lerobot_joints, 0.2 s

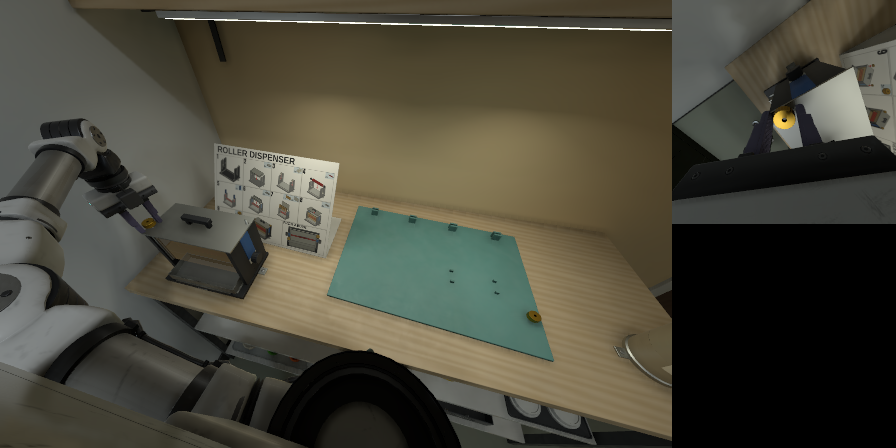R joints -94 105 95 58 75 94 -36, 523 587 189, 0 0 -100, 95 -32 0, 33. Torso joints 672. Base. Head 14 46. Camera 248 19 604, 67 17 -72, 24 -97 0
{"j1.pos": -93.8, "j2.pos": 104.5, "j3.pos": 94.6, "j4.pos": 58.1, "j5.pos": 75.2, "j6.pos": 94.0, "j7.pos": -35.8, "grip.pos": 30, "t1.pos": 671.8, "forward.pos": 0.0, "left.pos": 0.0, "turn_left.pos": 0.0, "pan.pos": 13.9, "tilt.pos": 46.1}

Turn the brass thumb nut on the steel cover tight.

{"j1.pos": -93.6, "j2.pos": 104.6, "j3.pos": 95.0, "j4.pos": 58.0, "j5.pos": 75.0, "j6.pos": 93.8, "j7.pos": -41.3, "grip.pos": 0, "t1.pos": 671.8, "forward.pos": -0.2, "left.pos": 0.0, "turn_left.pos": 0.0, "pan.pos": 13.9, "tilt.pos": 46.1}
